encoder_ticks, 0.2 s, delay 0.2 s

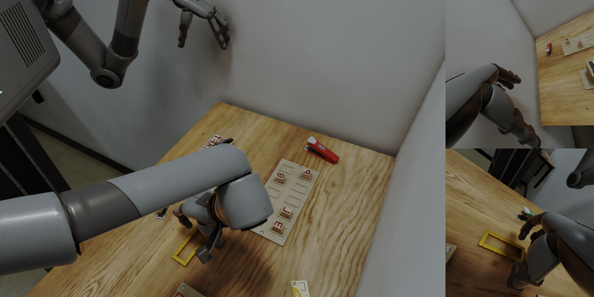R joints 62 54 -76 86 118 -81 -106, 494 -175 32, -1 1 -100, -79 61 1, 26, tips 17 17 108, 27 76 110, 6 43 74, -13 40 65. L joints 7 13 2 144 12 -113 11, 444 274 231, 0 0 -100, -100 0 0, 96, tips 17 13 122, 29 -106 123, 6 -107 125, -18 -107 121. Torso joints 697. Base. Camera 611 -489 605, -13 70 -71, 99 11 -6
2758,2658,1186,3023,3394,1123,841,26,17,17,108,27,76,110,6,43,74,-13,40,65,2133,2198,2074,3683,2189,760,2178,96,17,13,122,29,-106,123,6,-107,125,-18,-107,121,697,0,0,2048

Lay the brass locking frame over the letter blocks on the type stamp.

2758,2658,1185,3024,3393,1124,842,29,17,15,108,27,78,109,6,44,75,-13,40,67,2133,2198,2074,3683,2189,760,2178,96,17,13,122,29,-106,123,6,-107,125,-18,-107,121,697,0,0,2048
